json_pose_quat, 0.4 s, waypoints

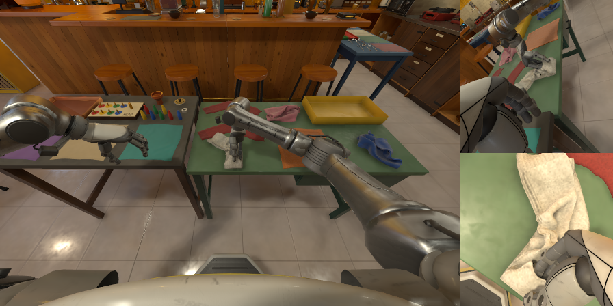R 573 -20 847, -75 0 -66, 66 0 -75, 8, tips 17 39 134, 25 64 135, 6 63 136, -11 63 131. L 461 343 1000, 0 0 -100, -50 87 0, 69, tips 12 -8 134, 25 -94 135, 7 -93 135, -11 -94 131. Base. Head 0 50. Camera 132 2 1415, 64 0 -77, 0 -100 0
{"right": {"position": [0.573, -0.020, 0.847], "rotation": [0.293, -0.642, -0.645, 0.292], "gripper": 0.008, "thumb": [0.017, 0.039, 0.134], "index": [0.025, 0.064, 0.135], "middle": [0.006, 0.063, 0.136], "ring": [-0.011, 0.063, 0.131]}, "left": {"position": [0.461, 0.343, 1.000], "rotation": [0.002, -0.256, 0.967, 0.001], "gripper": 0.069, "thumb": [0.012, -0.008, 0.134], "index": [0.025, -0.094, 0.135], "middle": [0.007, -0.093, 0.135], "ring": [-0.011, -0.094, 0.131]}, "base": [0.000, 0.000, 0.000], "head": [-0.002, 0.871]}

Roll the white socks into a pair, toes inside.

{"right": {"position": [0.602, -0.020, 0.865], "rotation": [0.231, -0.667, -0.671, 0.229], "gripper": 0.021, "thumb": [0.016, 0.032, 0.134], "index": [0.025, 0.069, 0.135], "middle": [0.006, 0.069, 0.136], "ring": [-0.011, 0.070, 0.131]}, "left": {"thumb": [0.011, -0.008, 0.134], "ring": [-0.011, -0.095, 0.131]}}
